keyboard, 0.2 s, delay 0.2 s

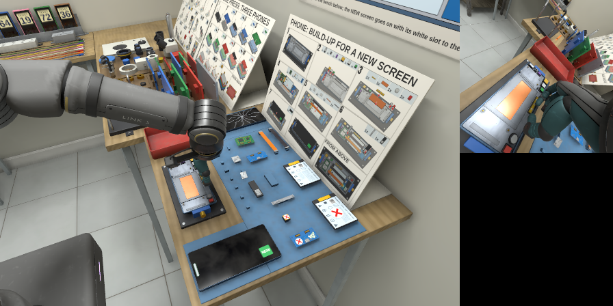R -84 478 446, 7 98 -19, -31 21 93, 11, tips 14 23 91, 15 56 92, 5 36 63. Base. Camera 508, -3 66 75, 100 5 0

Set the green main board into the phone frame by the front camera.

> w4 i3 j1
